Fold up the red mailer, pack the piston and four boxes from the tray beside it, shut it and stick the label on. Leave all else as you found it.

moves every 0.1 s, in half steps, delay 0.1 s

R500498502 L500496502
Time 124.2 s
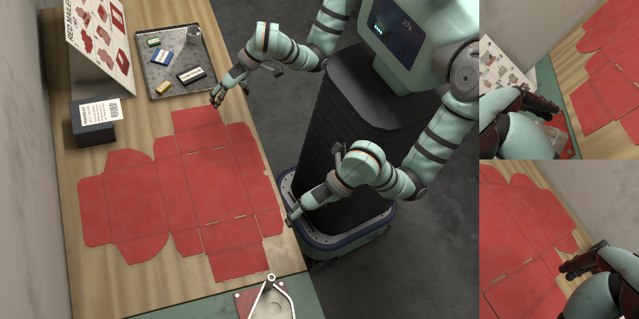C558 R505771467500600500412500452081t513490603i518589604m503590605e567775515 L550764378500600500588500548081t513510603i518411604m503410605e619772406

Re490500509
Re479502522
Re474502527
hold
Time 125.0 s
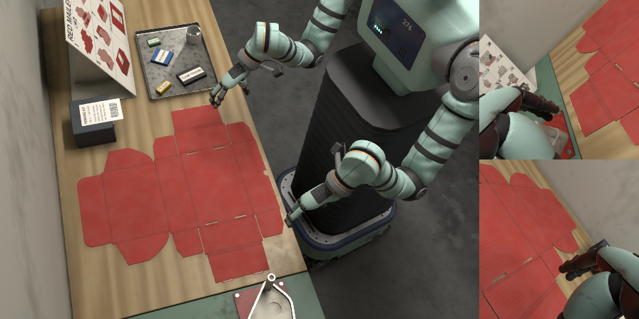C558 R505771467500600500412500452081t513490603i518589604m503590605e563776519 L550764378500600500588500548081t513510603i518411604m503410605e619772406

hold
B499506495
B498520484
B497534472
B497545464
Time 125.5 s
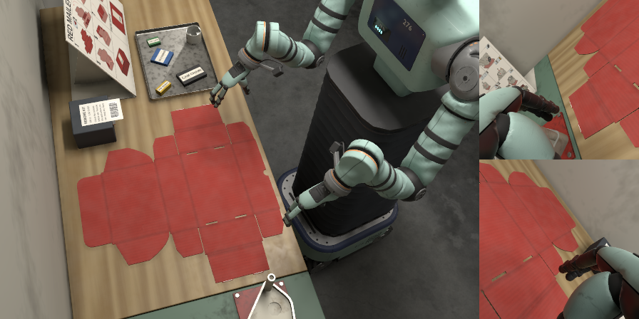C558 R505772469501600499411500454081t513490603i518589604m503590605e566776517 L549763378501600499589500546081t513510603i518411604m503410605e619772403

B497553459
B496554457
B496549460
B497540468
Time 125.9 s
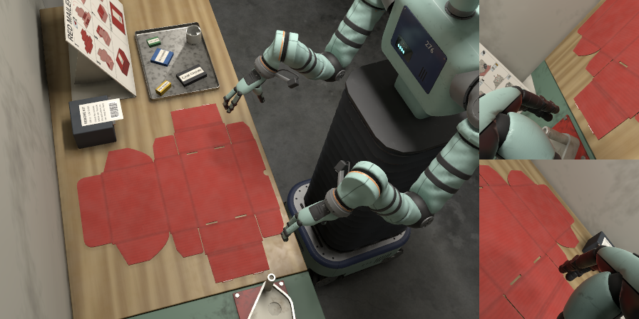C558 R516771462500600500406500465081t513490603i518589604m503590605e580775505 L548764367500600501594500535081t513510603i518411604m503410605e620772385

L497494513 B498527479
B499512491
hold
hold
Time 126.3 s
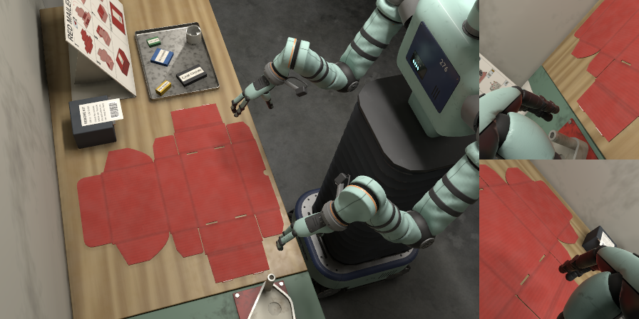C558 R520771459500600500404500472081t513490603i518589604m503590605e588776498 L546764362500600501596500528081t513510603i518411604m503410605e618772375

hold
hold
hold
hold
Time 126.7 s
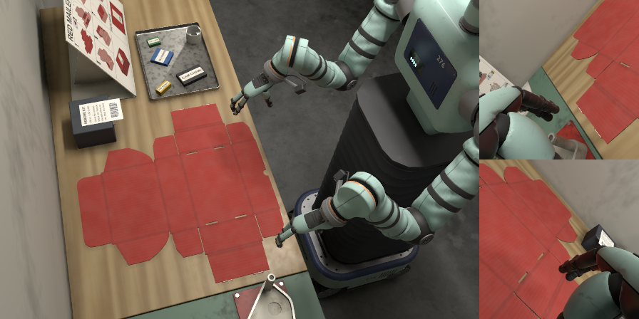C558 R520771460500600499404500472081t513490603i518589604m503590605e588776497 L546764363500600500596500529081t513510603i518411604m503410605e619772375

hold
hold
hold
R500492498499498502500
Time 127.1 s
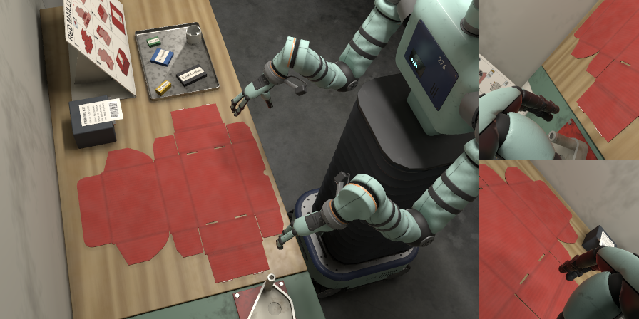C558 R520771459500600500404500472081t513490603i518589604m503590605e588776497 L546764363500600500596500529081t513510603i518411604m503410605e619772375

R495478487498492509500e477494516
R487462474498482515500e454488532
R485448463497472519500e435478545
R487438456495466520500e419464557
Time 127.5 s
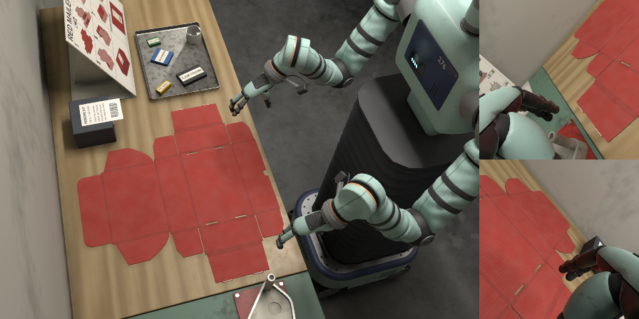C558 R518767456494600499406494465081t513490603i518589604m503590605e583774501 L546764363500600500596500529081t513510603i518411604m503410605e619772375

R493436456497460519500e406448570
R503442462502456516500e400428580
R509452477506458509500e400406588
R512464499511462501500e408386595
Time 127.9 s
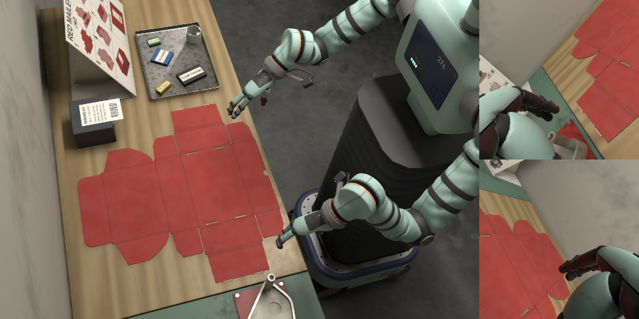C558 R516754446481598495422481440081t513490603i518589604m503590605e563763515 L546764363500600500596500529081t513510603i518411604m503410605e619772375

R510474524515472492500e425372597
R504478549517484484500e445364594
R498478566516494480500e467362591
R496476577511504477500e488370585
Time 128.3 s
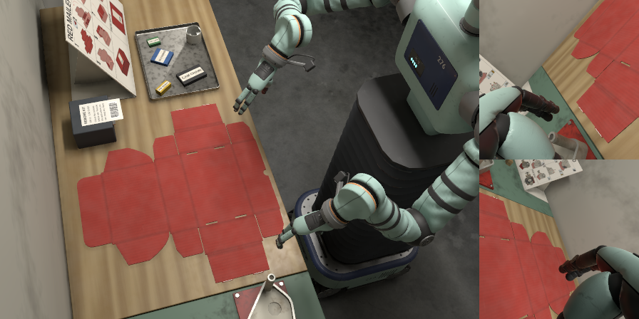C558 R518749450484599502436492423081t513490603i518589604m503590605e547736535 L546764363500600500596500529081t513510603i518411604m503410605e619772375

R495472581508514475500e504382575
R496470575504518476500e515402562
R497472563502518481500e521424551
R499476546499516486500e519444536
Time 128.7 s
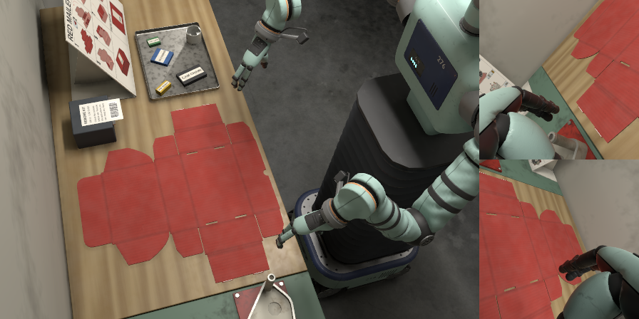C558 R517744467501600509431508428081t513490603i518589604m503590605e547711552 L546764363500600500596500529081t513510603i518411604m503410605e619772375

R500484527498510492500e511470518
R501490512499504496500e503490505
Re500500498
hold
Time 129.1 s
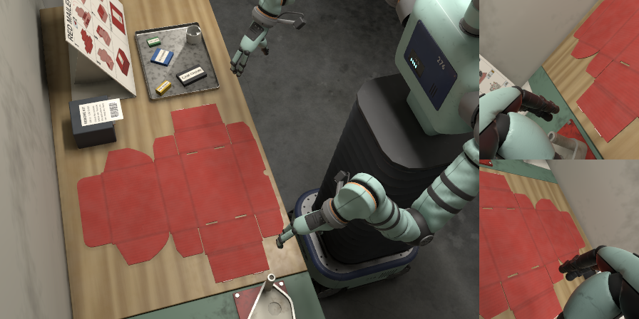C558 R517741474509599508426512434081t513490603i518589604m503590605e550703557 L546764363500600500596500529081t513510603i518411604m503410605e618772375

hold
hold
hold
R504496499
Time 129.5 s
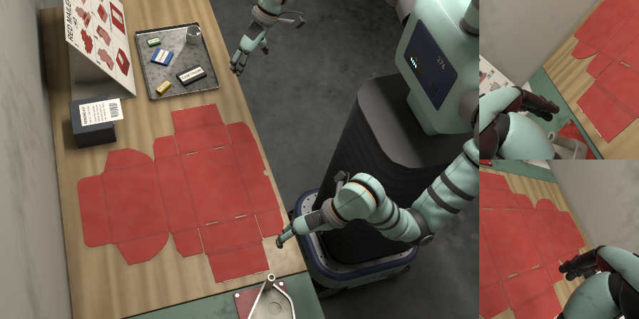C558 R517741474509599508426512434081t513490603i518589604m503590605e550703557 L546764363500600500596500529081t513510603i518411604m503410605e619772375

R504494499
hold
hold
hold
L499492504500502502500
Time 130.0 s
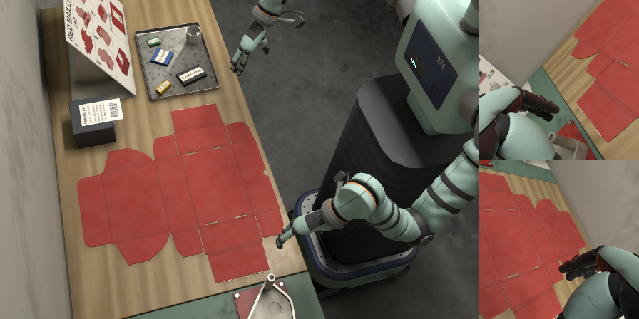C558 R517741474509599508426512434081t513490603i518589604m503590605e550703557 L546764363500600500596500529081t513510603i518411604m503410605e619772375

L482474519498508507500e490486484
L461446543495518514500e476468463
L447420571492528518500e462448446
L443408596491538521500e452428431
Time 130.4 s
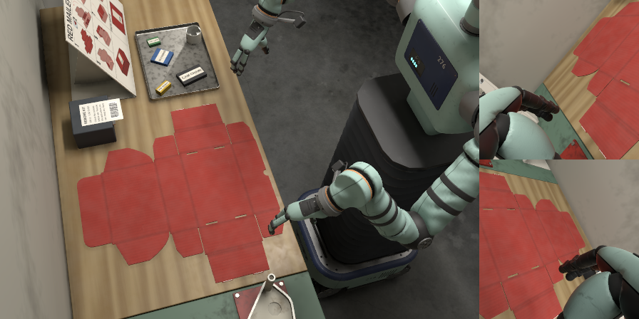C558 R517741474509599508426512434081t513490603i518589604m503590605e550703557 L539756370493600497598507519081t513510603i518411604m503410605e616768372

L454412612490544517500e450406422
L474430613492544508500e455384416
L495454598494538499500e467366417
L515480568495526489500e483354424
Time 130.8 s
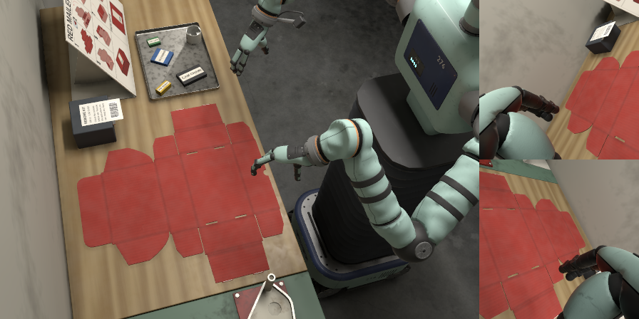C558 R517741474509599508426512434081t513490603i518589604m503590605e550703557 L530739393483598492598516487081t513510603i518411604m503410605e605748355

L529500528497512480500e502350432
L536510489502498475500e521356443
R504498499 L538510462506486474500e536370454
L536504446509476477500e543388467
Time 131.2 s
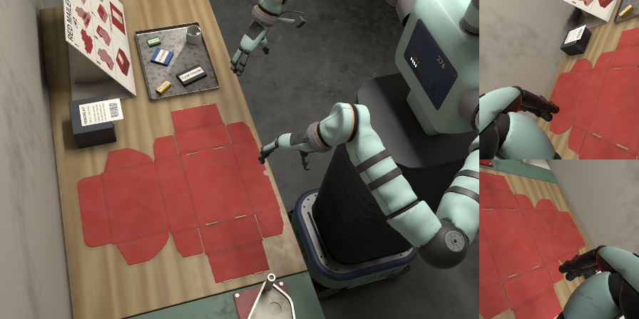C558 R517741474509599508426512434081t513490603i518589604m503590605e550703557 L536741397498600490598501482081t513510603i518411604m503410605e604716340

L532500445512472481500e544412477
L525496453511476485500e537440485
L519494467508482492500e527462491
L509496485e515482494
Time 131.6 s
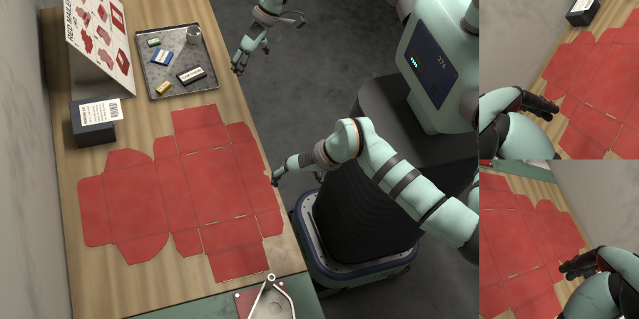C558 R518741474509599508426512434081t513490603i518589604m503590605e550703557 L543742386511599499599489501081t513510603i518411604m503410605e614696335

L503496497501498498500
hold
hold
hold
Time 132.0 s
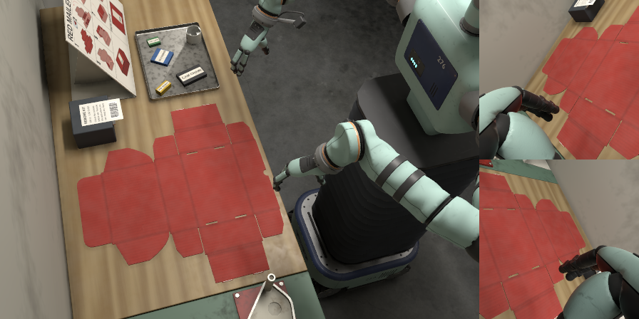C558 R517741474509599508426512434081t513490603i518589604m503590605e550703557 L543741385513599500599487503081t513510603i518411604m503410605e616694334

hold
L504496501
L504494501
L504494501
hold
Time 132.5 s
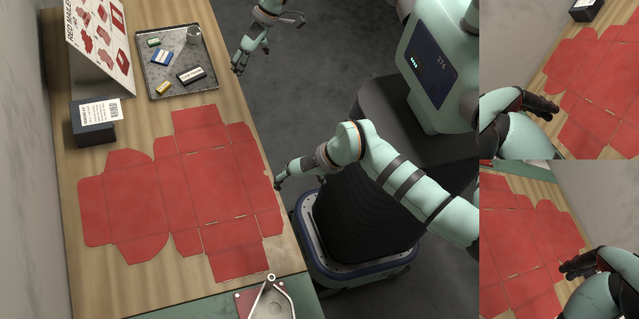C558 R517741474509599508426512434081t513490603i518589604m503590605e550703557 L544741385513599500599487503081t513510603i518411604m503410605e616693334

hold
hold
R502504500e497504497 L502506500e498512499
R502520500e495514497 L500520500e495526497
R500536500502500500500e494528499 L500536500e491540496
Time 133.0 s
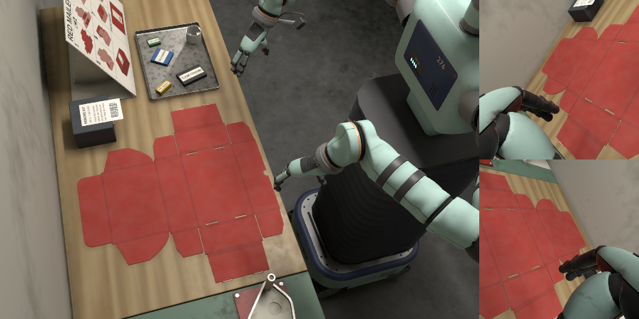C558 R517742474509599508426512434081t513490603i518589604m503590605e550703557 L544742385513599500599487503081t513510603i518411604m503410605e616694334

R500546502e492536500 L500548500e493546496
R500548502e492540502 L500548500e492548494
R502544500e492542500 L502542501e492550494
R502532500e492534500 L502532501e493540496
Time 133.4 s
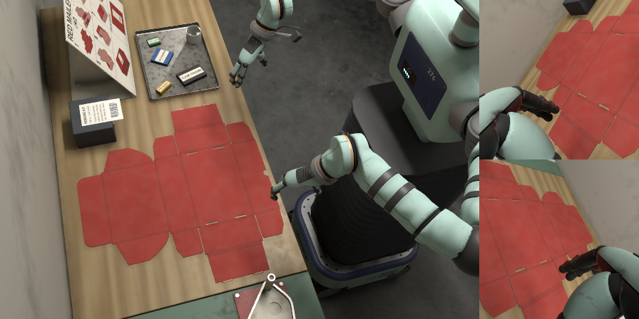C558 R517754474510599509426513434081t513490603i518589604m503590605e549710557 L543753385513599500599487503081t513510603i518411604m503410605e614704333

R502528501e492532500 L504530501e493536496
R504534501500500498500e492536500 L504534501e490542494
R502534500e492536500 L502534500e490542494
R502530501500500500500e492532502 L502530500e493538496
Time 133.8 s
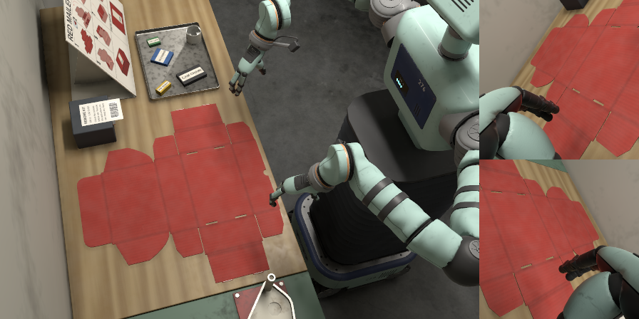C558 R517762474510599508426513434081t513490603i518589604m503590605e547718558 L543762385513599500599487503081t513510603i518411604m503410605e613713332

R504526501e492530502 L502528501e493536496
R504518501e492526500 L504518501e493530496
R504504501499500502500e494514501 L504502501e495518497
hold
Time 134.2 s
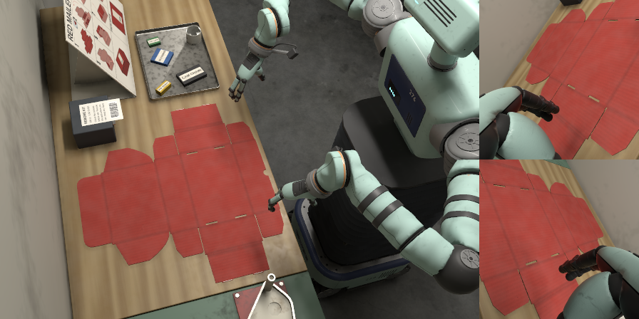C558 R517767474510599508426513434081t513490603i518589604m503590605e546724558 L544767385513599500599487503081t513510603i518411604m503410605e612720330

R502494501500500500500
hold
hold
hold
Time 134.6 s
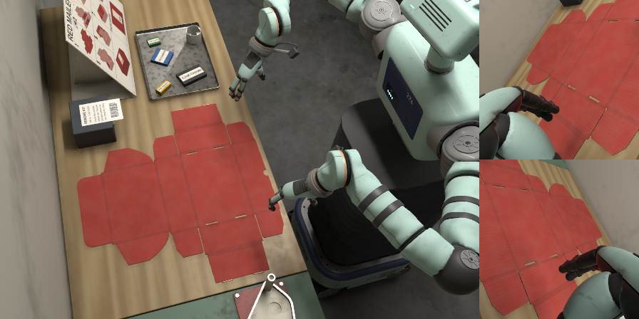C558 R518766474509599508426512434081t513490603i518589604m503590605e546724559 L544766385512599500599488503081t513510603i518411604m503410605e612721330

Li499500500m500506500
Li498500500m500528495
Li496500500m501547477
Li496500500m501545463
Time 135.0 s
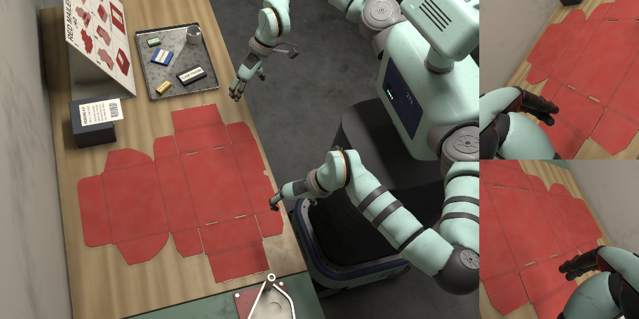C558 R517767474509599508426512434081t513490603i518589604m503590605e545725559 L544767385513599500599487503079t513510603i517411604m503427604e612721330

Lm502526466
Lm501509479
hold
Lm500501495
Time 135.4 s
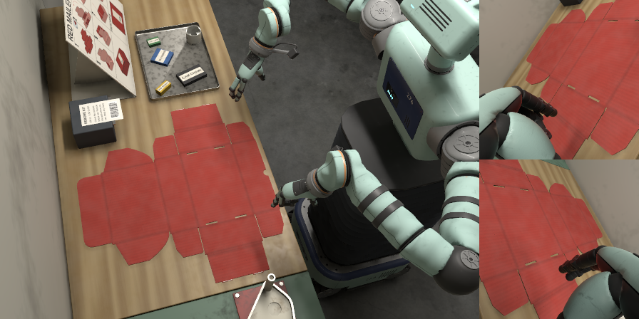C558 R517767474509599508426512434081t513490603i518589604m503590605e545725559 L544767385513599500599487503060t513511603i513412604m505463567e612721330

R498500500 L500500498
R472512503 L480512484
R444526506 L457526467
R419538507 L437538452
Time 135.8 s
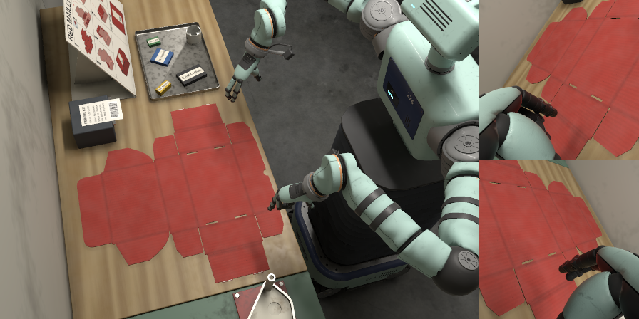C558 R513769474509599508426512434081t513490603i518589604m503590605e545726558 L540769383513599501599487502060t513511603i513412604m505464563e611722330

R405546509 L425546444
R403550509 L422550441
R403548509500500502500 L424548441
R403546509 L426546442
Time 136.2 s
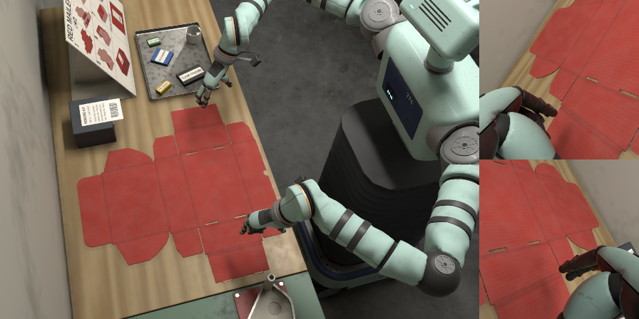C558 R492779476510599508426513434081t513490603i518589604m503590605e541734554 L523779370514599501599486502060t513511603i513412604m505464563e606730332

R404548511 L426548442
R418558508 L434558450
R435566506 L450566463
R462564503 L472562478
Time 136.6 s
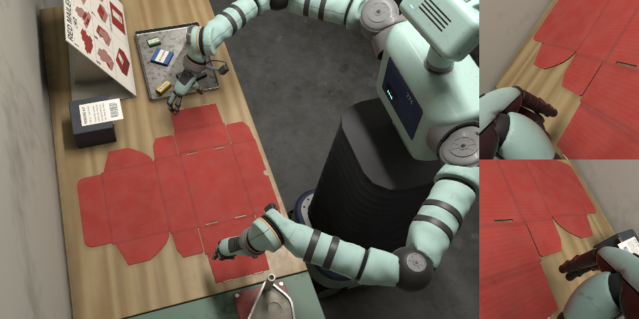C558 R472792478511599508426513434081t513490603i518589604m503590605e536742544 L508792359514599501599486502060t513511603i513412604m505464563e597739337

R488556503 L492556492
R500540502 L502542500
R506528501 L507526502
R524512506 L525512508
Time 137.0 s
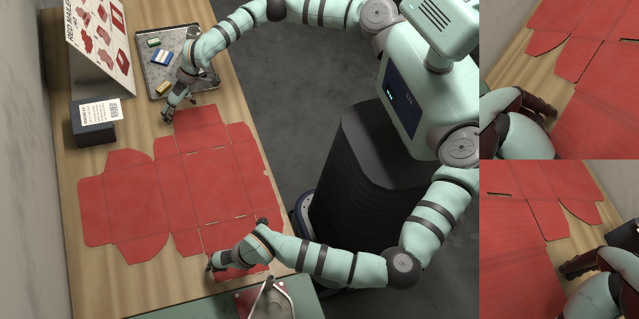C558 R469803478509599508426512434081t513490603i518589604m503589605e536750540 L505803357513599501599487502060t513511603i513412604m505464563e595747340

R545510514 L543506514
R551510514 L549504515500500500500
R548508513m502493502 L547502513
R531506511m502490503 L529502509i501504502
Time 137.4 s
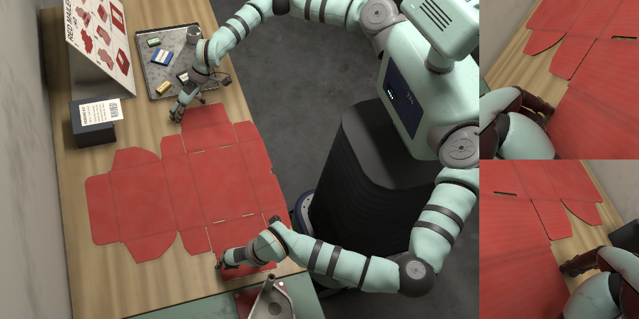C558 R477804480507600507425510434081t513490603i518590604m502597603e539750546 L514804360511599500599489503062t513511603i512408603m505464563e600747336

R514506505m502489503
Rm502487504 L504502501
Rm502486504 Li501505502
R504502501t500502501i500497501m501487503 L502496501t500497501i501507503
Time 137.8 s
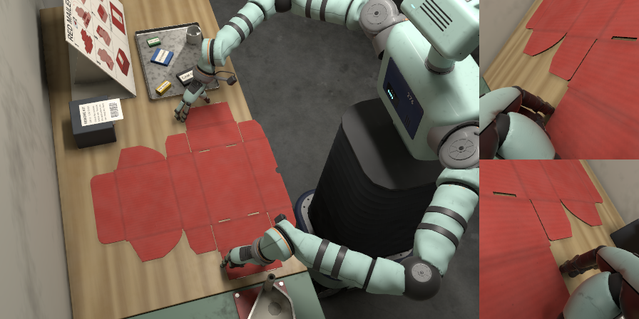C558 R479803481507600507425510434081t513490603i518590604m503596604e540749549 L516804360511599500599489503062t513511603i512408603m505464563e603746334

R501482498503498495500t500508501i500492501m501485501 L502474508500500498500t500492501i501511502
R501462485503492495500t500512501i500489501m500484501 L503452520499498502500t500490498i500514498
R509460452500478498500t500512501i500487501m500489500 L522458554499494511500t500488493i500511493
R519476419496464501500i500489500m500488500 L542476588498490519500t500489488i500511487
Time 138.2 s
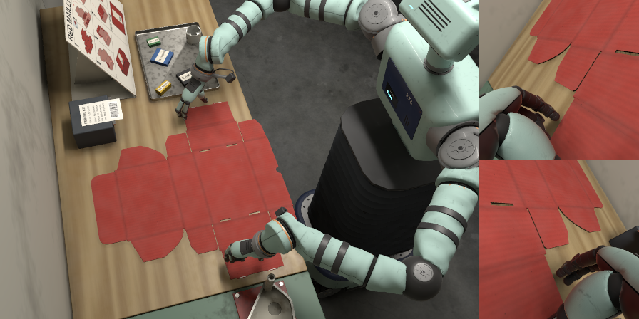C558 R479799478508599508429512431071t513497604i518580605m503580605e539747548 L516798364509600500600491504046t513502604i513422604m505464563e603744334

R526486403495458503500t500506499i500496500m500495500 L550488601497488521500t500490488i500509489
R525490399493458504500t500503498i500497500m500495500 L548492603497488521500t500496498i500502499
R523492400492456502500t500500499i500501500m500499500 L547494606497488521500t500490498i501508498m501500498
R525494399492456502500t500505500i500492499m500494499 L547492606497488523500t500498497i500501498m501500500
